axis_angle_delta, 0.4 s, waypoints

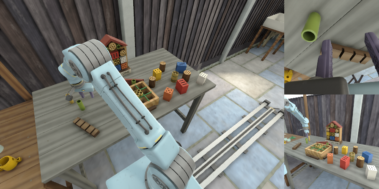R 636 155 125, 1 -1 -100, -52 -85 1, 45. Base. Camera 7 143 716, 57 -35 -74, -53 -85 0

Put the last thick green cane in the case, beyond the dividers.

position: 1.7 5.9 -1.2; rotation: 0.16 0.07 0.98 2.3
